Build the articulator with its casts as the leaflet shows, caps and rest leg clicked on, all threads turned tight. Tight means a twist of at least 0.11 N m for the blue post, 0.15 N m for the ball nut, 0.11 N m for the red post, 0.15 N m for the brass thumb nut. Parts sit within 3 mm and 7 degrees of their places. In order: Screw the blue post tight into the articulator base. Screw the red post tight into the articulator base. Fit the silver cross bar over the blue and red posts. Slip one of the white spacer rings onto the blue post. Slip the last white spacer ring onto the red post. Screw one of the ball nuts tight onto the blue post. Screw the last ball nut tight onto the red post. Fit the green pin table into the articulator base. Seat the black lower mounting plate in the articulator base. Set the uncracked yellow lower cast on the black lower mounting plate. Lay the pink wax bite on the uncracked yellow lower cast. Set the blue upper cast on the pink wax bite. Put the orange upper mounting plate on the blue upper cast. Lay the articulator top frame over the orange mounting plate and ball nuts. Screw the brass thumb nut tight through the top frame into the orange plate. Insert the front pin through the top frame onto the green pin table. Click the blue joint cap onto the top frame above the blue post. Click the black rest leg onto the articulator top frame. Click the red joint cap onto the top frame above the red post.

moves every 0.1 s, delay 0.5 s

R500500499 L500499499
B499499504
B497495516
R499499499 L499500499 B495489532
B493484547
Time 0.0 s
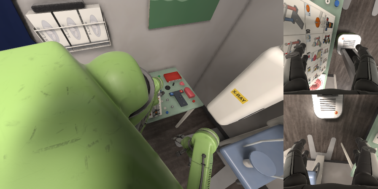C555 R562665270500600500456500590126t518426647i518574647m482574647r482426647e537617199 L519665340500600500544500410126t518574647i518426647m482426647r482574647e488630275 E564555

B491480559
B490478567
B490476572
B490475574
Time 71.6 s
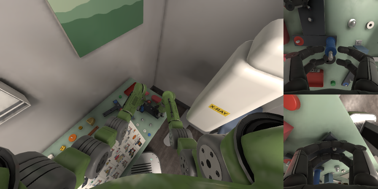C555 R538713345479597490517494402000t518496627i518506628m482506629r482495630e550634276 L499700356500600500437500423030t518523631i518477630m482478630r482522630e471624286 E493556

L501500501500504500500t500502500i500501500m500501500r500499500
L501500500500504500500t500499498i500505497m500504498r500496498
L501500500500508500500t500495496i500510495m500508496r500492496
L503500502500526500500t500492495i500512493m500511494r500490494
L506500504500546500500t500493497i500511494m500508496r500492496
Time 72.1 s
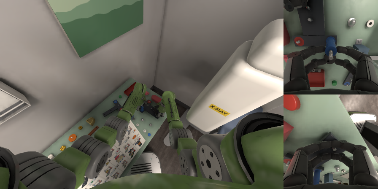C555 R538713345479597490517494402000t518496627i518506628m482506629r482495630e550634276 L499700357500600500434500425022t518519631i518481631m482482630r482518630e471623287 E493556

L508500503500556500500t500491497i500514494m500506498r500494498
L509499502500558500500
L509500500500559500500
L508500498500559500500
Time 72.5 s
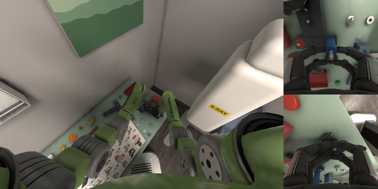C555 R538713345479597490517494402000t518496627i518506628m482506629r482495630e550634276 L500700357500600500421500438020t518518629i518482630m482490627r482511627e471623287 E493556

L507500496500559500500t500493497i500513494m500501500r500499500
L506501495500559500500t500495497i500511495m500499501r500501501
L505501493500559500500t500496498i500509496m500497502r500503502
L503501492500558500500t500497499i500508497m500496502r500504502
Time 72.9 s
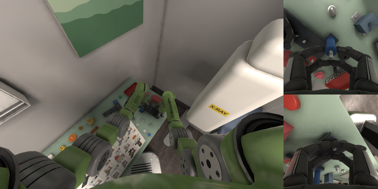C555 R537713345479597490517494402000t518496627i518506628m482506629r482495630e550634276 L503700358500600500401500516019t518517630i518482631m482494626r482507626e474620290 E493556

L501501491500559500500t500498499i500506498m500496502r500504502
L499501491500559500500r500504502
L497501491500559500500t500497498i500508496m500499500r500501500
L496501492500559500500t500494497i500511495m500503498r500496498e496499493
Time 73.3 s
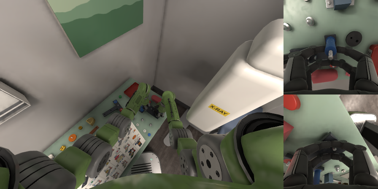C555 R537713345479597490517494402000t518496627i518506628m482506629r482495630e549634276 L507700356500600500447500585020t518517630i518482631m482492627r482508627e475620288 E493556

L494501493500558500500t500492496i500514493m500507496r500492496
L492500494500559500500i500515493m500507496
L491500496500559501500t500492496
L491500497500558501500i500513493m500502499r500498499
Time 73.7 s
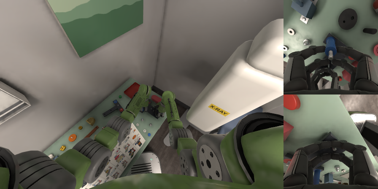C555 R537713345479597490517494402000t518496627i518506628m482506629r482495630e550634276 L507700353500600500529500596020t518518630i518482631m482489629r482512629e474622285 E493556

L491500499500558500500t500493497i500512494m500501500r500499500
L491500501500559500500t500494498i500510495m500499501r500501501
L491500503500559500500t500495498i500509496m500498501r500502501
L492500504500558500500t500496499i500507497m500497502r500504502
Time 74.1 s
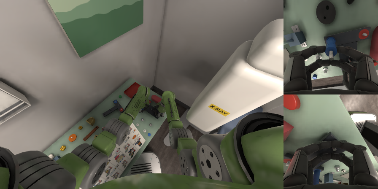C555 R537713345479597490517494402000t518496627i518506628m482506629r482495630e550634276 L505700350500600500591500542019t518518630i518483631m482494626r482507626e472621282 E493556

L493500505500558500500t500497499i500506498m500496502r500504502
L495501506500555501500t500497499i500505498r500504502
L497501504500536501500i500506497
Lt500495498i500508496m500501499r500499499
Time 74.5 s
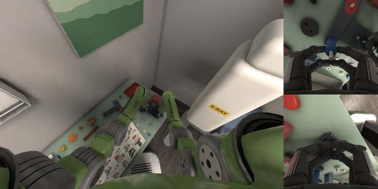C555 R538713345479597490517494402000t518496627i518506628m482506629r482495630e550634276 L501700350500600500591500460019t518518631i518483631m482492627r482508627e471621281 E493556

Lt500493497i500512494m500505497r500495497
L500500499500500500500t500491496i500514493m500507496r500492496
L500500500i500515492m500506497
hold
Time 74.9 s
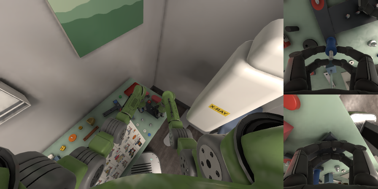C555 R538713345479597490517494402000t518496627i518506628m482506629r482495630e550634276 L499700352500600500542500409020t518518631i518482631m482489629r482512629e470619283 E493556

L500500500t500494497i500510495m500501499r500499499
L500500500500498500500t500498499i500504499m500501500r500499500
L500500499500493500500t500501500i500499500m500499500r500501500
L502500497500474500500t500501500i500499500m500498500r500502500
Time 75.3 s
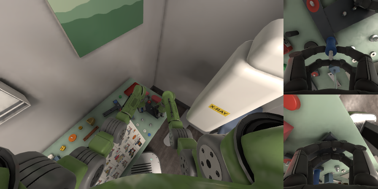C555 R537713345479597490517494402000t518496627i518506628m482506629r482495630e550634276 L498701352500600500540500409019t518518630i518483631m482494626r482507626e470619283 E493556

L505501495500454500500t500501500i500498500m500498500r500502500
L507500495500443500500t500502500i500498500m500497500r500503500
L508500496500441500500t500505500i500494500m500492501r500508501
L509500497500440500500t500506500i500496500m500489503r500511503
L509500498500441500500t500503499i500498499m500489503r500511503
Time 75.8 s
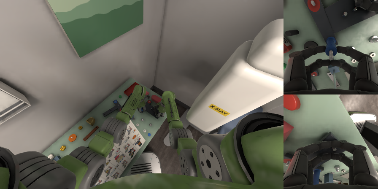C555 R538713345479597490517494402000t518496627i518506628m482506629r482495630e550634276 L498700352500600500548500412022t518519631i518481631m482493626r482507627e470619283 E493556

L509500501500441500500t500499500m500492503
L509500503500441500500
L508500504500440500500t500498500r500502501
L507500506500440500500
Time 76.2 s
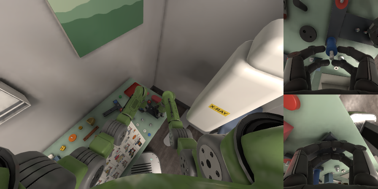C555 R538713345479597490517494402000t518496627i518506628m482506629r482495630e550634276 L501701350500600500597500474030t518523631i518478631m482488627r482513627e471621281 E493556

L505500507500441500500
L504500508500441500500
L502500509501441500500
L499500509501441500500
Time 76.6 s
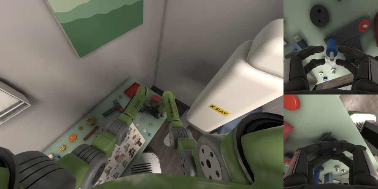C555 R538713345479597490517494402000t518496627i518506628m482506629r482495630e550634276 L505701351500600500583500556031t518524631i518477630m482478630r482521630e473622283 E493556

L497500508500440500500
L496499508500440500500
L495500507500441500500
L493500506500441500500
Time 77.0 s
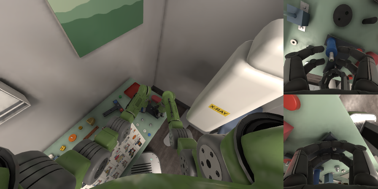C555 R538713345479597490517494402000t518496627i518506628m482506629r482495630e550634276 L507701353500600500512500599030t518523630i518477630m482478630r482522630e475621287 E493556

L492499504500441500500
L491500502500441500500
L491500500500441500500
L491500498500441500500
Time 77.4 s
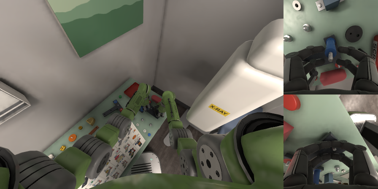C555 R538713345479597490517494402000t518496627i518506628m482506629r482495630e550634276 L506701357500600500432500573030t518523630i518477630m482478630r482522630e475620289 E493556

L492500496500441500500
L493501495500444500500
L496500497500464500500
hold
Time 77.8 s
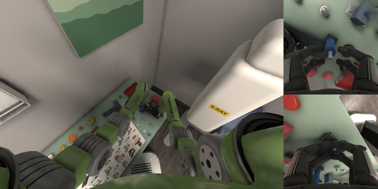C555 R538713345479597490517494402000t518496627i518506628m482506629r482495630e550634276 L502701358500600500400500497030t518523630i518477630m482478630r482522630e473621289 E493556

L500500500500498500500
hold
hold
L501500500500502500500t500497500i500503500m500502500r500497500
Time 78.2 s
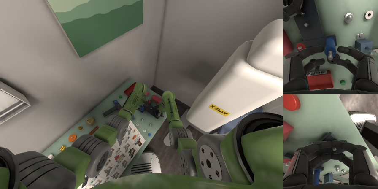C555 R538713345479597490517494402000t518496627i518506628m482506629r482495630e550634276 L499701357500600500433500426030t518523630i518477630m482478630r482522630e471623287 E493556

L501500501500504500500t500495500i500505500m500504500r500495500
L501500501500504500500t500495500m500504500
L500500501500504500500i500505500m500504500r500495500
L500500501500504500500t500502500i500500501m500504500r500496500
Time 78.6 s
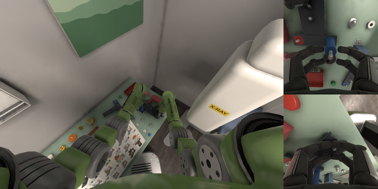C555 R538713345479597490517494402000t518496627i518506628m482506629r482495630e550634276 L499701357500600500437500422030t518523630i518477630m482478630r482522630e471624287 E493556

L501500501500508500500t500500499i500503499m500502499r500498499
L504500502500526500500t500496497i500508496m500505497r500495497
L506500503500546500500t500493496i500512493m500509495r500491494
L508500503500556500500t500493497i500512494r500491495
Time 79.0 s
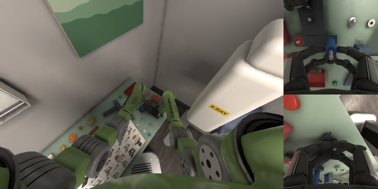C555 R538713345479597490517494402000t518496627i518506628m482506629r482495630e550634276 L499701357500600500433500425022t518519631i518481631m482481630r482518630e471623287 E493556

L509500502500558500500t500492497i500514494m500508497r500492497
L509499500500559500500t500492497m500505499
L508500498500559500500i500514494r500497500
L507500496501559500500t500492496i500515493
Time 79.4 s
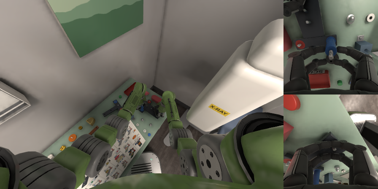C555 R538713345479597490517494402000t518496627i518506628m482506629r482495630e550634276 L500701358500600500416500446021t518519630i518482630m482486628r482513629e472622289 E493556

L506500495501559500500t500493497i500514494r500498500
L504500493500559500500t500494497i500512495m500500501r500500501
L503501492500559500500t500496498i500510496m500498501r500502501
L501501492500559500500t500497499i500508497m500496502r500504502
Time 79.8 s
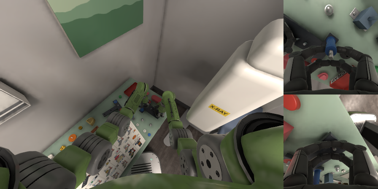C555 R537713345479597490517494402000t518496627i518506628m482506629r482495630e550634276 L504701359500600499404500526019t518517630i518482631m482493626r482506626e474619290 E493556

L499501492500559500500t500498500i500507498m500496502r500504502
L497501492500558500500i500506498m500496502r500504502
L495501492500558500500t500498499
L493501493500559500500t500497499i500508497m500500499r500500499
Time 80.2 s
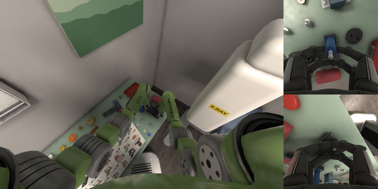C555 R537713345479597490517494402000t518496627i518506628m482506629r482495630e549634276 L507700356500600500456500590019t518517630i518482631m482492627r482506627e475620288 E493556

L492501494500559500500t500495497i500510495m500504498r500497498e495499493
L491501496500559500500t500492496i500514493m500507496r500493496
L490501498500558500500t500491495i500515492m500507496r500493496
L490500500500559500500i500514493
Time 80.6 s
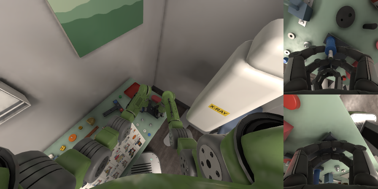C555 R537713345479597490517494402000t518496627i518506628m482506629r482495630e550634276 L507701353500600500538500592020t518518631i518482631m482488629r482511629e474622285 E493556

L490500501500559500500t500492496m500502499r500498499
L491500503500558500500i500512494m500501500r500499500
L492500504500558501500t500493497i500511495m500500501r500500501
L493500505500559501500t500495497i500509496m500498501r500502501
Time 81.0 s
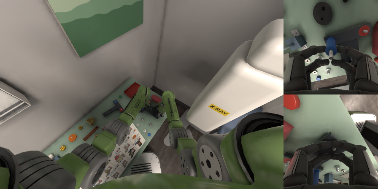C555 R537713345479597490517494402000t518496627i518506628m482506629r482495630e550634276 L504701350500600500595500532019t518518630i518483631m482492627r482507626e472621282 E493556

L495501506500555500500t500496499i500508497m500497502r500503502
L498501504500535500500t500497499i500506498m500496502r500504502
L500500501500514500500t500498499i500505498m500496502r500504502
hold
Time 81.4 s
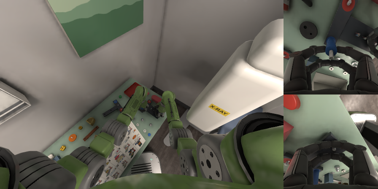C555 R537713345479597490517494402000t518496627i518506628m482506629r482495630e550634276 L500701351500600500587500451019t518518630i518483631m482493626r482506626e470620282 E493556

Lt500497498i500506497m500499500r500501500
Lm500501499r500499499
L501500500500498500500t500499500i500502500m500501500r500499500
L502500501500493500500t500501500i500499500m500499500r500501500
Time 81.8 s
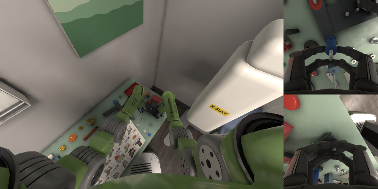C555 R538713345479597490517494402000t518496627i518506628m482506629r482495630e550634276 L498701353500600500541500409020t518518631i518482631m482489628r482509628e470619284 E493556

L503500499500476500500t500501500i500498500
L505500496500458500500t500502500i500498500m500497500r500503500
L506500495500448500500t500502500i500497500m500497500r500503500
L507500496500446500500t500505500i500495500m500492501r500508501
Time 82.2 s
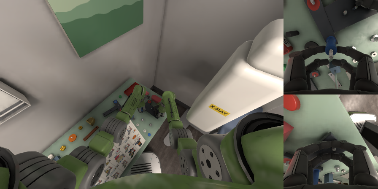C555 R538713345479597490517494402000t518496627i518506628m482506629r482495630e550634276 L498701353500600500541500409020t518518631i518482631m482488629r482510628e470619284 E493556

L508500497500446500500t500504499i500497499m500492501r500509501
L508500498500446500500t500502499r500508501
L508500499500446500500t500499500
L508500501500446500500t500498500m500498501r500502501
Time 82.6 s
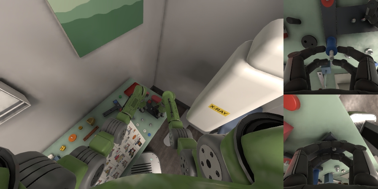C555 R538713345479597490517494402000t518496627i518506628m482506629r482495630e550634276 L500701352500600500581500441025t518521631i518480631m482486629r482513629e470620283 E493556

L508500504500446500500
L507500505500446500500
L506500506500446500500
L505500506500446500500
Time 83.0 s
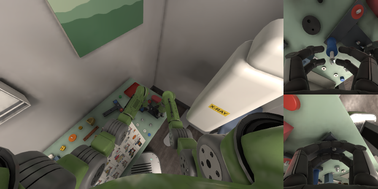C555 R538713345479597490517494402000t518496627i518506628m482506629r482495630e550634276 L503701351500600500599500515031t518525630i518477630m482478630r482522630e472622282 E493556

L503500507500446500500
L501500507501450500500
L500500505501468500500
L500500502500488500500
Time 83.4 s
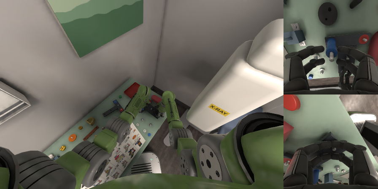C555 R538713345479597490517494402000t518496627i518506628m482506629r482495630e550634276 L506701353500600500560500580030t518523630i518477630m482477631r482523631e474621285 E493556

L500500500
L500500500500500500500
hold
hold
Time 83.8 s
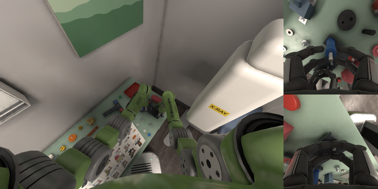C555 R538713345479597490517494402000t518496627i518506628m482506629r482495630e550634276 L507701355500600500498500600030t518523630i518477630m482477631r482523631e475620287 E493556

L501500500500501500500t500497500i500502500m500503500r500497500
L502500500500502500500t500495500i500505500m500505500r500495500
L502499500500503499500t500495500m500505500r500495500
L501499500500503499500i500505500m500505500r500495500
L500500500500503500500t500502500i500499500m500505500r500495500
L500500500500503500500m500505500r500495500
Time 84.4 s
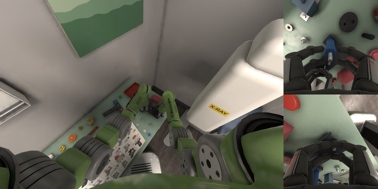C555 R538713345479597490517494402000t518496627i518506628m482506629r482495630e550634276 L507701355500600500496500600029t518522630i518477630m482478631r482522631e475620288 E493556

L500500499500503500500m500505500r500495500
L500500499500504500500t500501500m500505500r500495500
L500500498500513500500m500505500r500495500
L500500496500522500500m500505500r500495500
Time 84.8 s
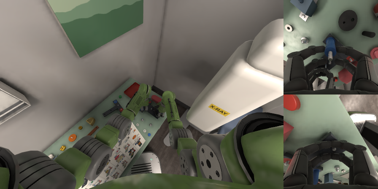C555 R538713345479597490517494402000t518496627i518506628m482506629r482495630e550634276 L507701355500600500501500600023t518519631i518480631m482484631r482516631e475620288 E493556

L499501495500526500500m500505500r500495500
L498500496500527500500t500498500i500501500m500501500r500499500
L498500496500528500500t500490497i500512495m500510494r500491494
L498500496500526500500t500496500i500502500m500503500r500497500
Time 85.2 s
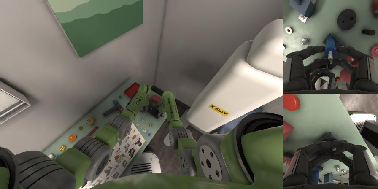C555 R538713345479597490517494402000t518496627i518506628m482506629r482495630e550634276 L507701355500600500510500599026t518521630i518479631m482490631r482510631e475620287 E493556

L499500498500516500500t500497500i500503499m500503499r500497499
Lt500491496i500513494m500512492r500488493
Lt500484490i500522486m500521482r500479483
Lt500482489i500526483m500524480r500476480
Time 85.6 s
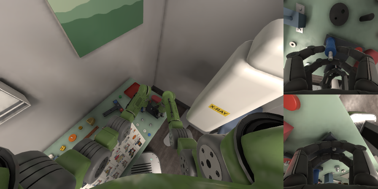C555 R538713345479597490517494402000t518496627i518506628m482506629r482495630e550634276 L507701353500600500548500588022t518518630i518481630m482494630r482506630e474621285 E493556

Lt500481489i500527483m500526480r500475480
Lm500525481
hold
Lt500482488i500528482
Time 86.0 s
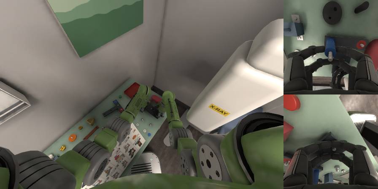C555 R538713345479597490517494402000t518496627i518506628m482506629r482495630e550634276 L507701353500600500560500580019t518516630i518481630m482495630r482505630e474621285 E493556

L500500499500502501500
L499500498500509500500
L498500498500516500500
L499500498500513500500
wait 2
L500500500
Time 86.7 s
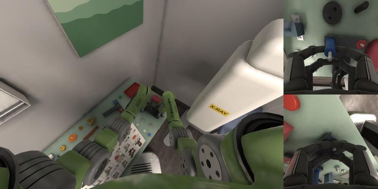C555 R538713345479597490517494402000t518496627i518506628m482506629r482495630e550634276 L506701352500600500563500577019t518515631i518481631m482495630r482505630e474621285 E493556

hold
hold
L500500499500499500500t500491494i500516492m500514491r500486491
L499500499500497500500t500499500i500501500m500501500r500499500
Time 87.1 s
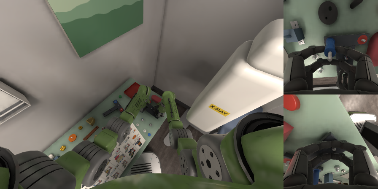C555 R538713345479597490517494402000t518496627i518506628m482506629r482495630e550634276 L506701352500600500572500570019t518515631i518481631m482495630r482505630e474621284 E493556

L500501499500496500500t500501500i500499500m500499500r500501500
L500501500500493500500t500501500i500498500r500501500
L502501502500476500500t500502499i500498500m500499499r500501499
L503500505500456500500t500502499i500498500m500498499r500502499
L503499508500446500500t500507500i500492500m500488500r500512500
L502499509500445500500t500508500m500485501r500514501
